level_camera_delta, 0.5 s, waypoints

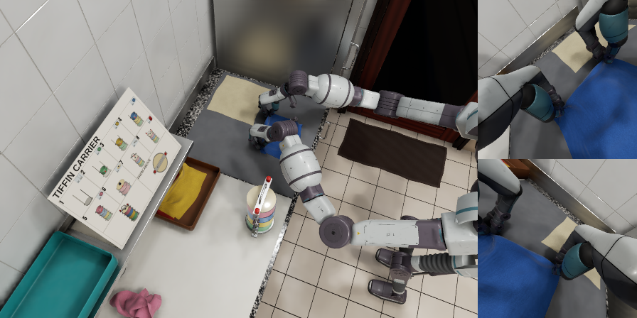R 142 1489 1145, 0 100 -1, -98 0 22, 0, tips 20 46 154, 26 62 155, 7 59 154. L 99 1490 970, 0 100 1, 85 0 -53, 0, tips 22 -44 154, 30 -62 155, 6 -56 152. Base. Camera 1519, 0 86 51, 100 0 0

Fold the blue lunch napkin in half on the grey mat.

R500500500500500500552t501475500i503531500m499534501 L500500500500500500549t499522500i500468500m500466502 B500500500
